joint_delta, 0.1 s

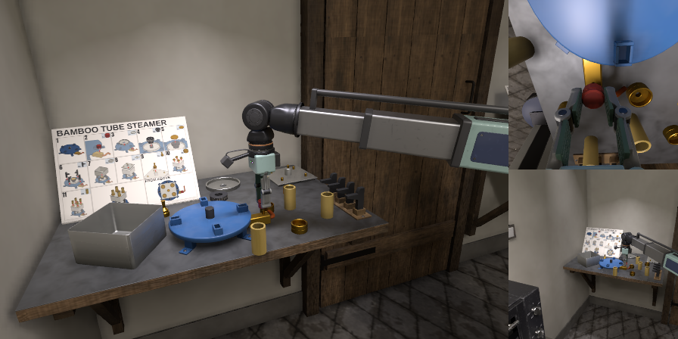R joints 39 96 158 126 0 -96 -38, 626 -464 82, 0 0 -100, -1 -100 0, 29. Torso joints 537. Base. Camera 891 293 430, -29 -90 -31, -95 32 -5

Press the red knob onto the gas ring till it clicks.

R500498500500501503501490 B500500500
